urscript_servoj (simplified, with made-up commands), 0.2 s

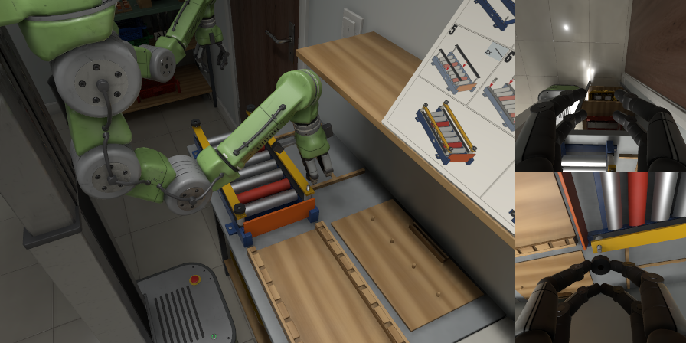R joints -6 -12 45 90 122 141 50, 499 -169 148, 23 -4 -97, 18 98 0, 23, tips 19 -18 147, 18 20 146, -18 6 142, -18 -6 142. L joints 40 7 41 69 71 -160 -149, 433 493 150, 0 0 -100, 100 0 0, 39, tips 18 28 146, 18 -28 147, -18 -28 147, -18 27 147. Torso joints 781. Base. Camera 118 -758 799, 25 69 -68, 92 -39 -5
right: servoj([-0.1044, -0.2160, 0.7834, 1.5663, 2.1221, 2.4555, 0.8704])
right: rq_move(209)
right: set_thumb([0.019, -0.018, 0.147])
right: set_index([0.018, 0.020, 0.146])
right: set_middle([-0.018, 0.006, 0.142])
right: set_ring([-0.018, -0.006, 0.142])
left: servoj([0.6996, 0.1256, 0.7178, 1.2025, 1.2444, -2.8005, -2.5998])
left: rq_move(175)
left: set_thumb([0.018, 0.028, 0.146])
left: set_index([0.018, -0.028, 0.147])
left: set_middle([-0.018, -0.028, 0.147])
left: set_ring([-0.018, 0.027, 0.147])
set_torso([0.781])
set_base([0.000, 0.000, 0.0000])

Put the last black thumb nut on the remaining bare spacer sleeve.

right: servoj([-0.1012, -0.2038, 0.7732, 1.5546, 2.1295, 2.4490, 0.8745])
right: rq_move(239)
right: set_thumb([0.019, -0.004, 0.141])
right: set_index([0.018, -0.001, 0.139])
right: set_middle([-0.018, 0.001, 0.140])
right: set_ring([-0.018, 0.000, 0.139])
left: set_ring([-0.018, 0.027, 0.146])
set_base([0.000, 0.000, 0.0003])
